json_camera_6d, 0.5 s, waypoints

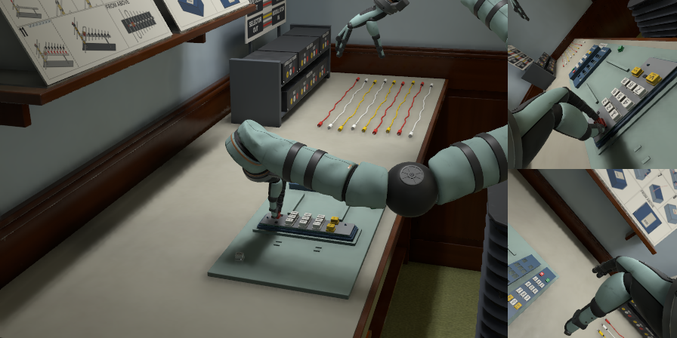R 251 -272 1586, 2 93 37, -95 -9 28, 81, tips 13 -10 103, 18 89 104, 3 90 105. L 46 82 1350, 4 92 40, -33 39 -86, 2, tips 12 -29 105, 13 -50 106, 5 -37 56. Base. Camera 1429, -2 -93 -37
{"right": {"position": [0.251, -0.272, 1.586], "rotation": [-0.296, 0.357, -0.886, -0.955, -0.088, 0.284], "gripper": 0.081, "thumb": [0.013, -0.010, 0.103], "index": [0.018, 0.089, 0.104], "middle": [0.003, 0.090, 0.105]}, "left": {"position": [0.046, 0.082, 1.350], "rotation": [0.942, 0.101, -0.320, -0.334, 0.388, -0.859], "gripper": 0.002, "thumb": [0.012, -0.029, 0.105], "index": [0.013, -0.050, 0.106], "middle": [0.005, -0.037, 0.056]}, "base": [0.000, 0.000, 0.000]}

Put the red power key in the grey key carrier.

{"right": {"position": [0.250, -0.272, 1.586], "rotation": [-0.296, 0.356, -0.886, -0.955, -0.088, 0.284], "gripper": 0.081, "thumb": [0.013, -0.010, 0.103], "index": [0.018, 0.089, 0.104], "middle": [0.003, 0.090, 0.105]}, "left": {"position": [0.046, 0.095, 1.355], "rotation": [0.946, 0.095, -0.309, -0.321, 0.385, -0.865], "gripper": 0.000, "thumb": [0.013, -0.037, 0.103], "index": [0.014, -0.042, 0.104], "middle": [0.005, -0.037, 0.056]}, "base": [0.000, 0.000, 0.000]}
